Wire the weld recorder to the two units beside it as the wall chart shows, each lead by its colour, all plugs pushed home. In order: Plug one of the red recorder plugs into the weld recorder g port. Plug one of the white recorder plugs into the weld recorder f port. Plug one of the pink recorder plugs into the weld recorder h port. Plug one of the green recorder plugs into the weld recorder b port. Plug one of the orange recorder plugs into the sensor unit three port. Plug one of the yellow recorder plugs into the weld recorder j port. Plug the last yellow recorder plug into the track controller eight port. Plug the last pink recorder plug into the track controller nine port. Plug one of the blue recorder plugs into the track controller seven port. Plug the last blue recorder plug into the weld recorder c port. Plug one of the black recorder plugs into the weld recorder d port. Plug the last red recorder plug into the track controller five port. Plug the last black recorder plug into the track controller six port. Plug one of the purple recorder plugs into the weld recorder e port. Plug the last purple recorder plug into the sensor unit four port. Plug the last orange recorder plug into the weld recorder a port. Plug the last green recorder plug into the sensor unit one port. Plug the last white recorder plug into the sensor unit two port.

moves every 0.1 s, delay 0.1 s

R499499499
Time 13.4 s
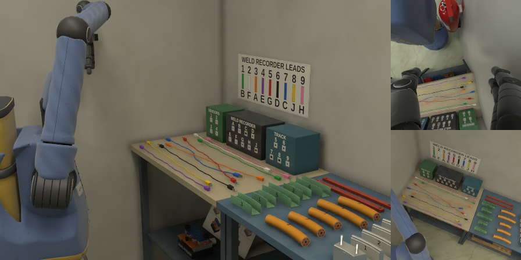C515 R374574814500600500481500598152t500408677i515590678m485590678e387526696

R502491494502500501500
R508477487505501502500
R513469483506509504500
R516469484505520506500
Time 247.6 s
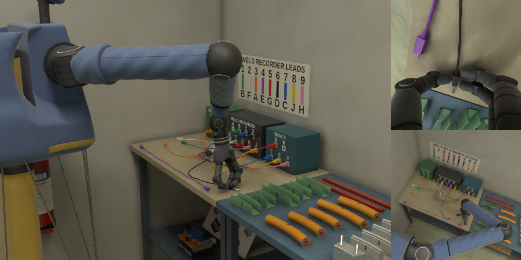C515 R529681705515598485563502578014t500481659i515517660m485517660e515544624

Rt500504500i500495500m500495500
Rt500499500i500495500m500501500
Rt500503498i500497499m500497499
Rt500510494i500492496m500492496
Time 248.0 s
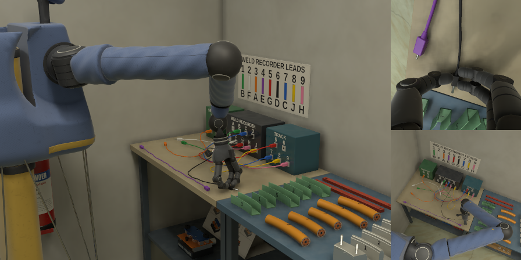C515 R529681705515598485563502578008t500483659i515513661m485514660e515544624

Rt500516490i500488493m500486493
Rt500517489i500487492m500486492
Rt500517490
hold
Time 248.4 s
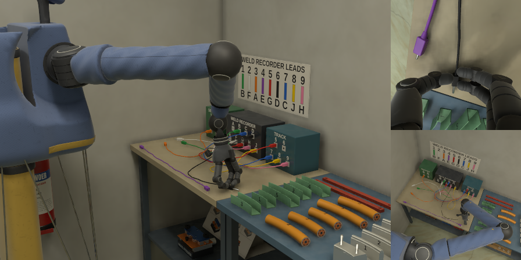C515 R529681705515598485563502578006t500484658i515511660m485514660e515544624

Rm500485493
Rm500485492
R499499500
R499497500
R499488500
R500477501500499500500
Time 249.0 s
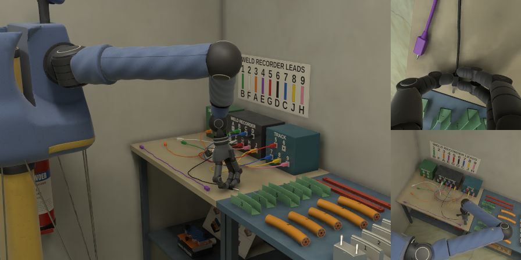C515 R529681705516598485563502578005t500485658i515511660m485514660e515544624

R502466504501494500500e493486489
R506460508501488499500e493483490
R512457513501481499500e493484491
R517457517501475499500e492485489
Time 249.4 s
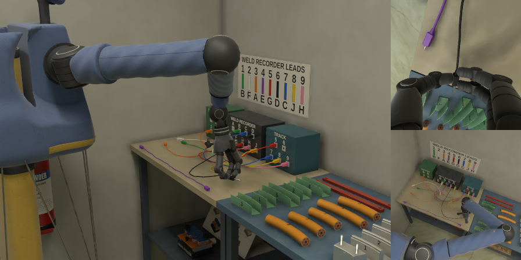C515 R530669707517598488556500583005t500485658i515511660m485514660e513538620

R522461520501472499500e493488491
R524466523501472499500e495490492
R527474525502472499500e498495499
R528483526502472499500e500498501
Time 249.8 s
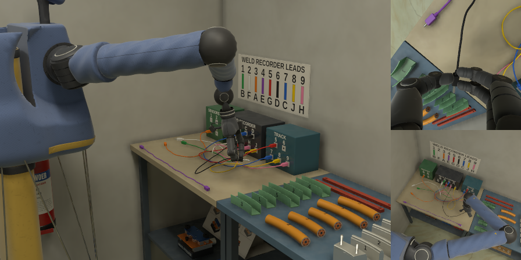C515 R539653715521598497522499598005t500485658i515511660m485514660e510532618

R531491528502472499500e502500503
R533496530502472499500e505501509
R535500532503471499500e507503514
R535501532503473499500e508503516
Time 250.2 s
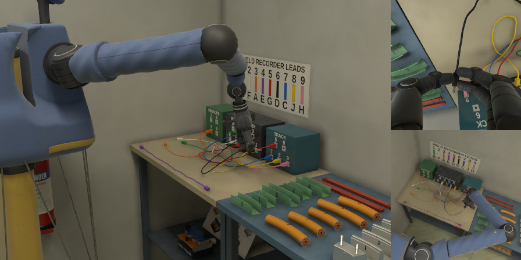C515 R552649727520598507481497598005t500485658i515511660m485514660e512531621

R532504528503476499500e508503517
R529505524502481500500
R527508520501489500500
R525509518
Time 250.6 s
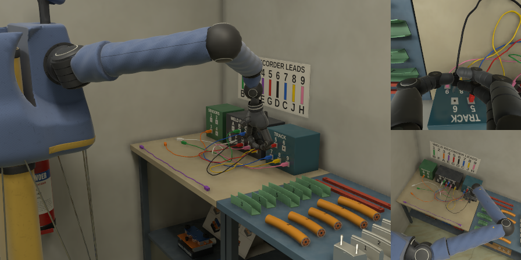C515 R566651738516597516449494586005t500485658i515511660m485514660e516530629

R522510514501500499500
R518508511
R509504505
R502500502
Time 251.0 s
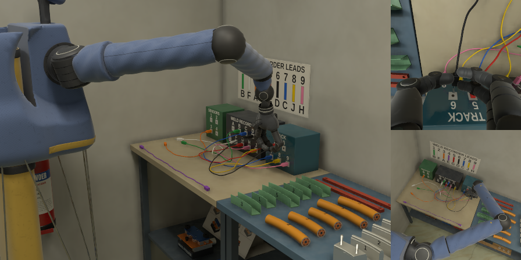C515 R576655745515597517446493584005t500485658i515511660m485514660e519533638

hold
hold
R502499503500501499500
R506501506
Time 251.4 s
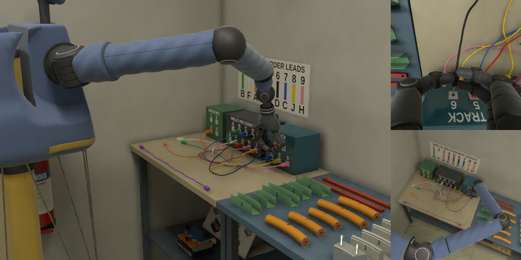C515 R577656745515597517446494584005t500485658i515511660m485514660e519533638

R508500507500500499500e504501512
R507499506e503501509
Re502501506
hold
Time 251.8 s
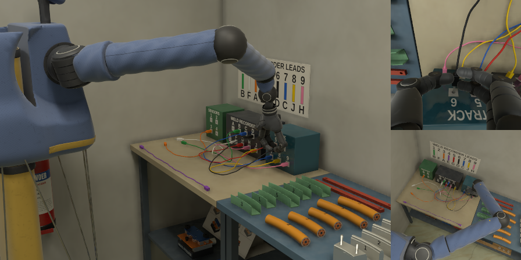C515 R581656748516597517447494584005t500485658i515511660m485514660e520533642

hold
hold
R503499503
R508499506
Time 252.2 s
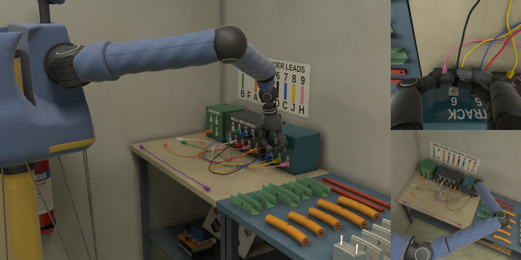C515 R581656748516597517447494584005t500485658i515511660m485514660e521533642

R510498507
R511498508
R511499508
R513498508
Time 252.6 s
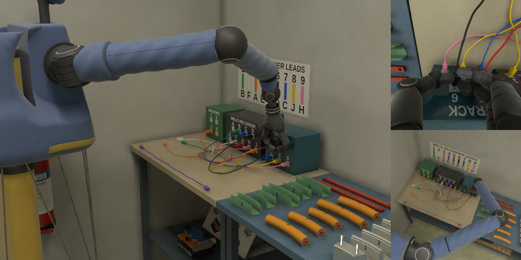C515 R584656749516597517447494584005t500485658i515511660m485514660e522533645

R509499506
hold
R503498502
R501498502
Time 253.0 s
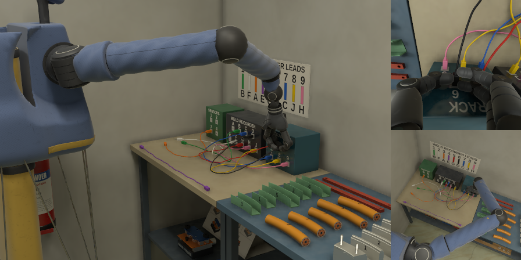C515 R587656751516597517447494584005t500485658i515511660m485514660e522534647

hold
R501499502
hold
hold
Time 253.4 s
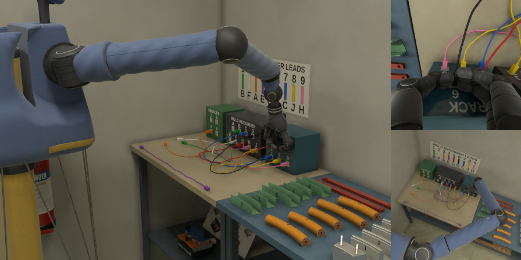C515 R587656751517597517447494584005t500485658i515511660m485514660e522534647

R500499501t500515491i500489493m500486493
R498499501t500506496i500497497m500495497
R498499500t500496499i500507499m500505499
Rt500492500i500511500m500508500
R497498500t500491501i500512501m500509501
R496497499i500507501
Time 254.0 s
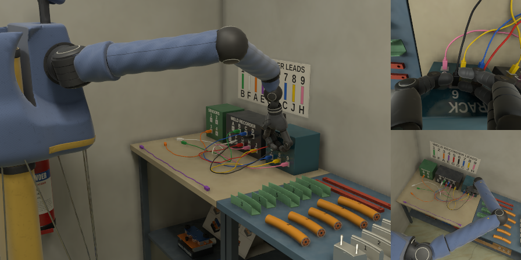C515 R587657751517597517447494584013t500481658i515516659m485517659e522534647

R490493495t500498500i500502500m500502500e498497494
R482489491e495495485
R473483487t500501500i500499500e492493477
R467481483500501500500e490494472
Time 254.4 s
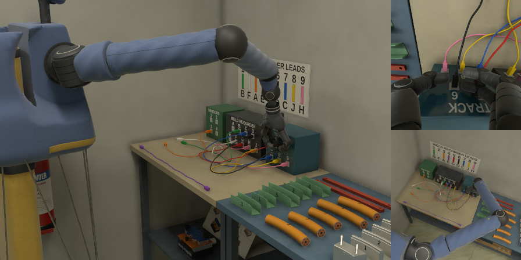C515 R583655749517597517447494584024t500476658i515523660m485522660e521532643

R463481481500506500500
R459486479499512501500
R459491479498519501500
R461496479498524501500e494498486
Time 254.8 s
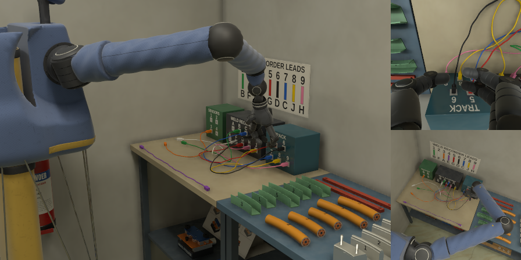C515 R568648741519597516454494589023t500476658i515522660m485522660e516530630

R461498479498528501500
R460499479498529501500
R459502479498529501500
R459505478497528502500e500499499
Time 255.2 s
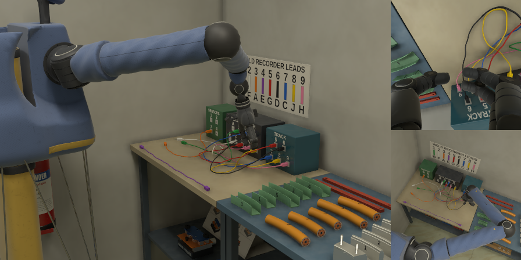C515 R553647732523597507490495599023t500476658i515522660m485522660e514529625

R461507479497528502500
R462509480497529502500
R462512480498529502500
R463514480498529502500e503505504
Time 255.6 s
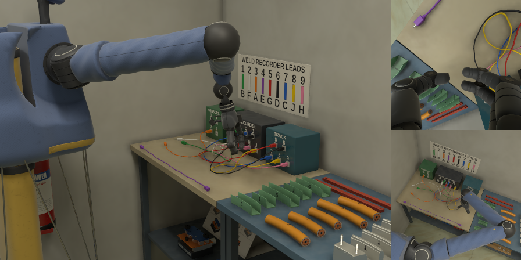C515 R537650722522597496530497595023t500476658i515522660m485522660e514530625

R463516479498529502500e503505505
R464516481498528502500
R464518480498529502500
R466518481499528502500
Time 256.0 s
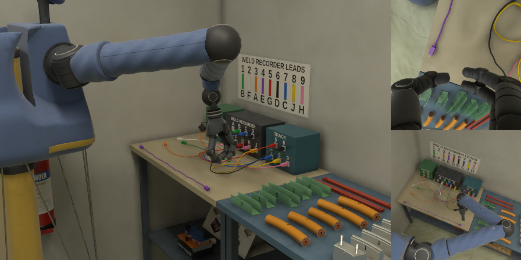C515 R522657713516598486566499575023t500476658i515522660m485522660e515532627

R469520483499523502500e500513496
R474522485499517502500e500512496
R480522490499509501500
R486519494
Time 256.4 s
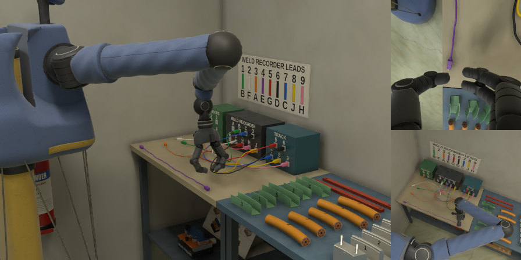C515 R509666706509598481587502550023t500476658i515522660m485522660e515537627

R492512497
R497503499500500500500
hold
hold
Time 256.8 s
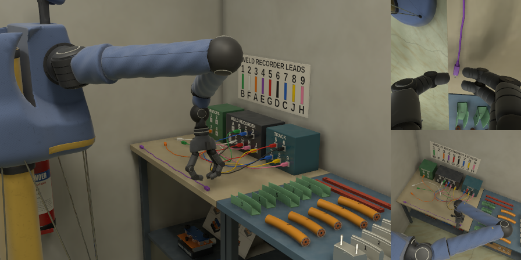C515 R506672704508598480588502547023t500476658i515522660m485522660e516540627

R499506502
R499513502501501500500
R499516502
R499514501
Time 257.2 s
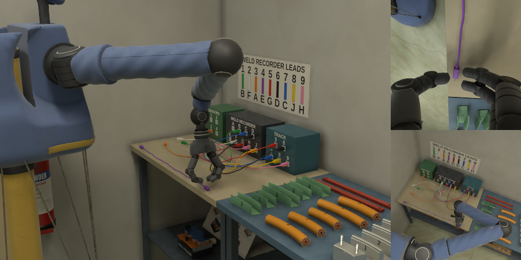C515 R506676705508598481589502546023t500476658i515522660m485522660e517542628

R498512501
R498510501
R498505501
R498501500
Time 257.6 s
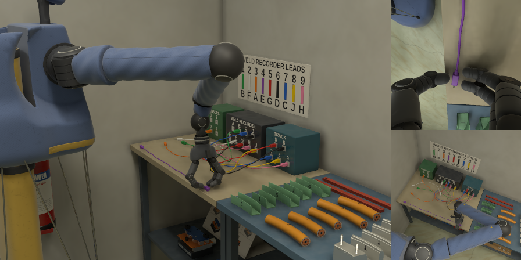C515 R506681705508598481589502546023t500476658i515522660m485522660e517545629

hold
Rt500504500i500496500m500496500
Rt500505500m500495500
Ri500495500
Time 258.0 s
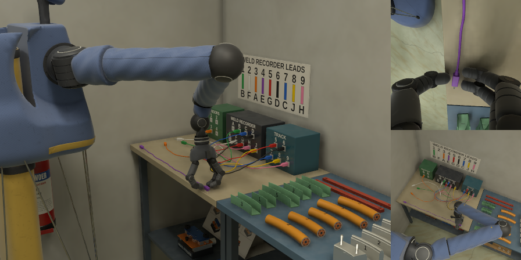C515 R506681705508598481589502546020t500478658i515520660m485521660e517546629

Rt500503500i500495500m500495500
Rt500503500i500495500m500495500
Rt500503500i500495500m500495500
Rt500501500i500495500m500499500
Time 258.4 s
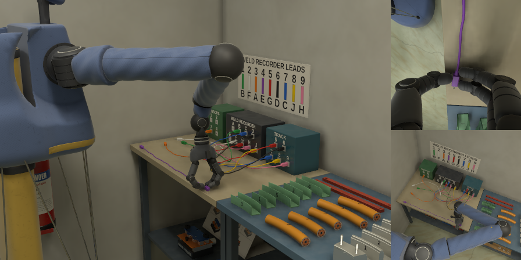C515 R506681705508598481589502546010t500482659i515514660m485515660e517546629

Rt500499500i500501500
Rt500506496i500495497m500494497
Rt500513493i500491495m500489495
Rt500517490i500486493m500485493
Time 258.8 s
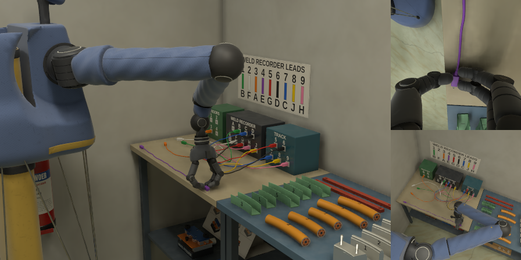C515 R506681705508598481589502546007t500484658i515512659m485514660e517546629

hold
Rt500516490m500485492
Rt500517490i500487493
hold
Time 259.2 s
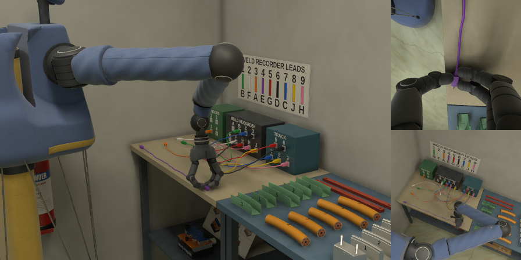C515 R506681705508598481589502546006t500484658i515511660m485513660e517546629

hold
R499488501e498494497
R499476503500499500500e497486495
R500463511500495500500e498480500
R501456520500490500500e500477508
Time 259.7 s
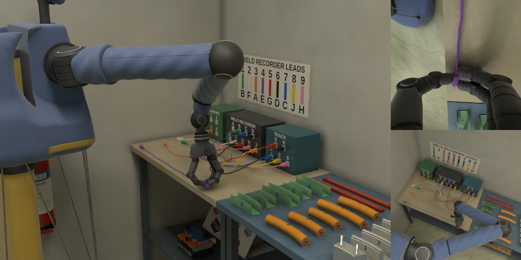C515 R506677705508598482588502547005t500485659i515511660m485514660e517543628

R502451533499485500500e505473521
R503451543499481501500e507472531
R504456551499478501500e508473539
R504463555499478500500e508475544
